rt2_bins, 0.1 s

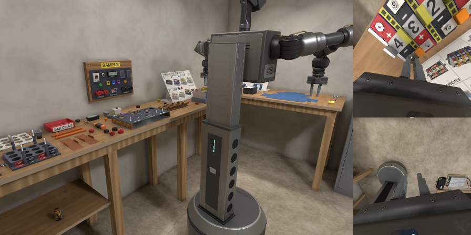R 501 -290 1033, 0 0 -100, 38 -92 0, 27. L 511 670 990, 0 0 -100, -66 75 0, 9. Base. Camera -1126 -727 1321, 63 71 -30, 75 -67 0

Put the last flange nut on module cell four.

0 128 128 128 128 128 128 193 128 128 125 128 128 128 255 128 128 128
